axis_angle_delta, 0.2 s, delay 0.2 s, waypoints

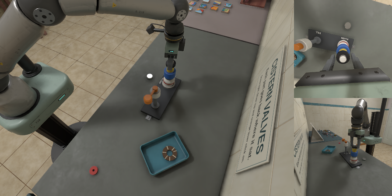R 536 445 160, 0 0 -100, -31 95 0, 51. Camera 712 -33 646, -30 46 -83, 87 49 -4

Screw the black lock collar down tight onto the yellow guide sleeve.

position: 0.0 0.0 -0.1; rotation: 0.03 0.00 1.00 2.1; gripper: 1.1
